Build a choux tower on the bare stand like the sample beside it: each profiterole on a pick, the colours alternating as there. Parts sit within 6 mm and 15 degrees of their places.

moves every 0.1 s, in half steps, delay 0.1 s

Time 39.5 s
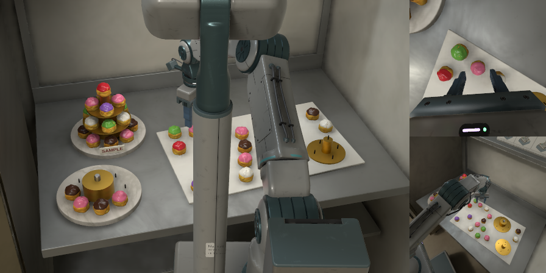C537 R495754600500600499557501582052e533657531

R500542500
R500536500
R500524500
R500516500
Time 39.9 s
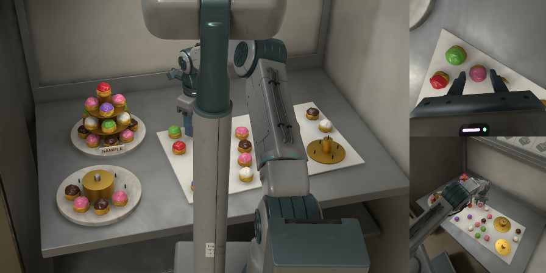C537 R494762600500600499557501582052e532661532

R500508500
hold
hold
R500500500500500500493
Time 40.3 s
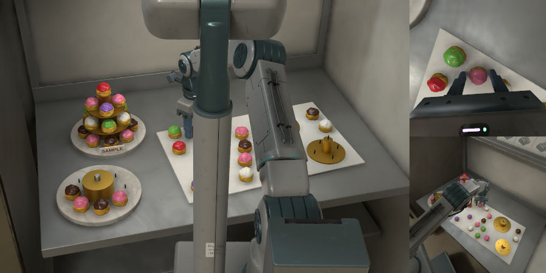C537 R494763600500600499557501582052e532662533

hold
R500500500500500500493
hold
R500500500500500500493
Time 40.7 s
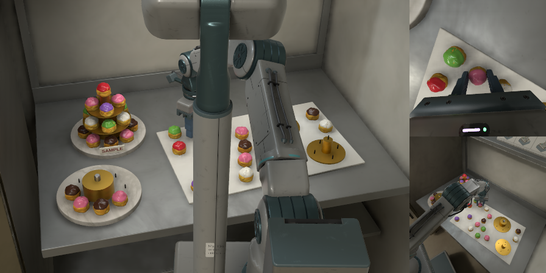C537 R494763600500600499557501582040e532662533

hold
hold
R500500500500500500493
hold
hold
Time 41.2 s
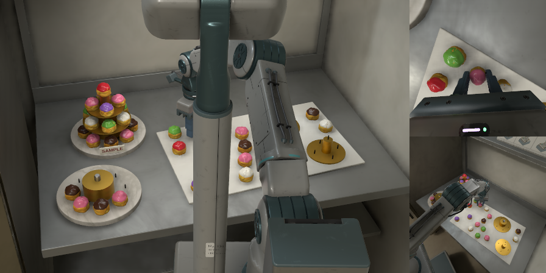C537 R494763600500600499557501582034e532662533

hold
R489476491500502500495
R476454480
R467446473502504500500
R461454470500506500500
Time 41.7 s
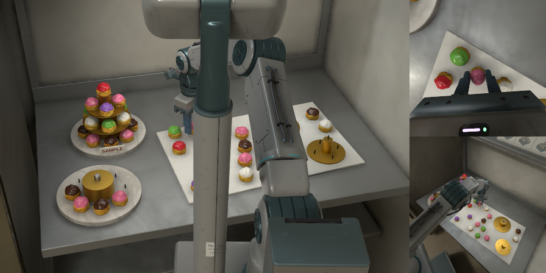C537 R491757597500600500558500582033e530655530

R448470461498506500500
R433484448500506500500e472476481
R420490439500506500500
R416492438500508500500
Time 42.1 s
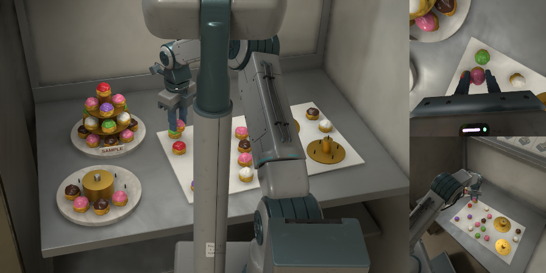C537 R478751588500600500562500579032e524650525

R413492436500510500500
R415494434500508500500
R415492436500508500500
R415492436498510502500
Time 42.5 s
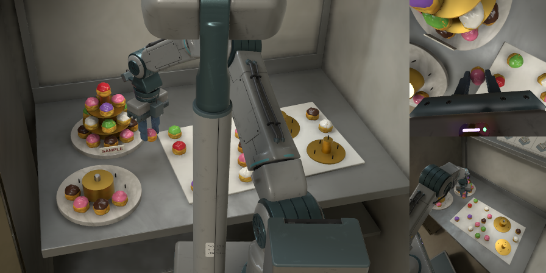C537 R459750574500600500567500575032e512647519

R415494436498510502500
R415494436500508500500
R413492436500508500500
R413492434500508500500
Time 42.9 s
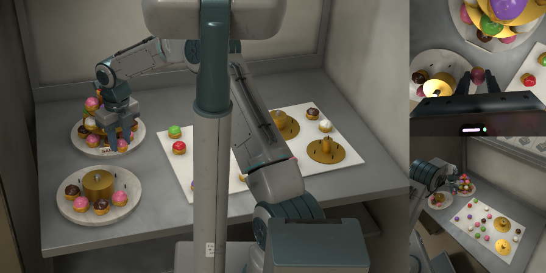C537 R438748558500600499572501569032e501646513

R417494436500506500500
R422494441500506500500
R437496452500506500500
R457496466
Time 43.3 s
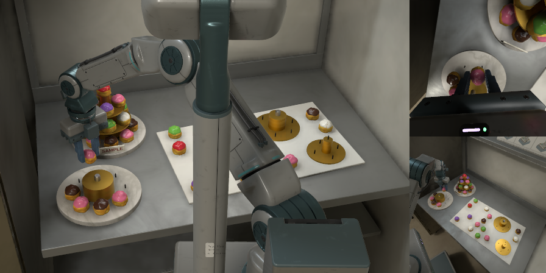C537 R421747545500600499576500565032e490649507

R478496484
R493498495
hold
hold
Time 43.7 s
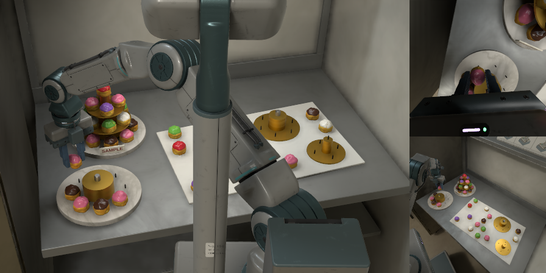C537 R418746543500600499576500565032e489649506

R504520498
R506540495
R506548495
R504544498
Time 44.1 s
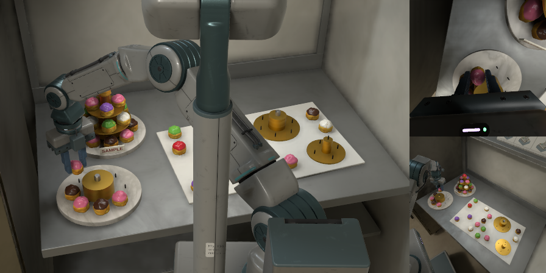C537 R419753542500600499576500565032e488651507

R504536498
R502528498
R500520500
R500514500
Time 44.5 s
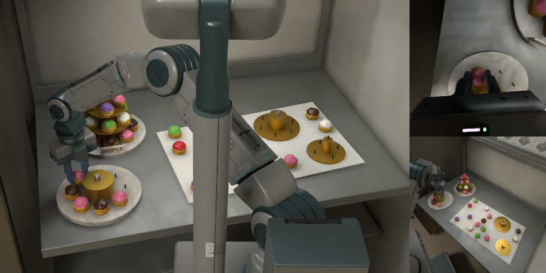C537 R420760542500600499576500565032e486654508

R500510500
R500506500
hold
R500502500
hold
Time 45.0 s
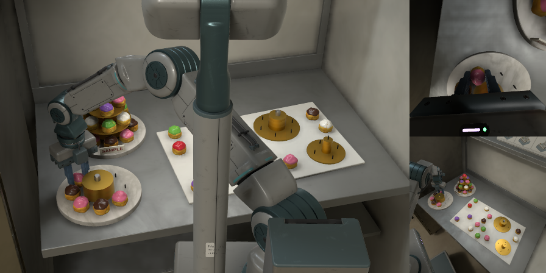C537 R420761542500600499576500565032e486655509

hold
R500502500500500500515
hold
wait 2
R502484500500502500505
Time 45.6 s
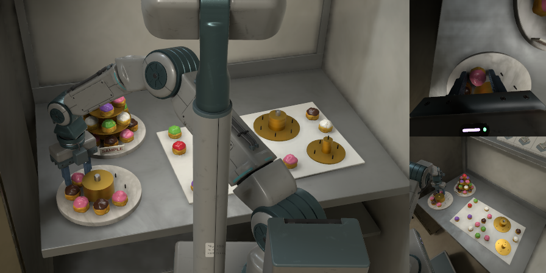C537 R419762542500600499576500565047e486655509

R502460500e514480499
R513448505
R530452515500502502500
R553464527502504502500
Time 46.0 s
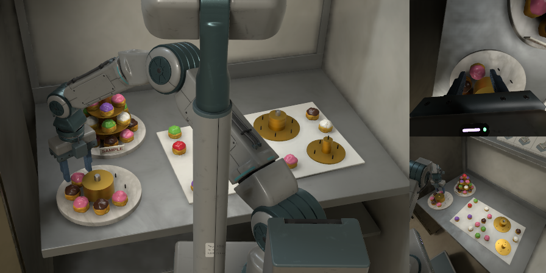C537 R422752544500600499577501564052e490649508

R576476539502504502500
R593486547502506502500
R597494549502508502500
R597496549502506500500
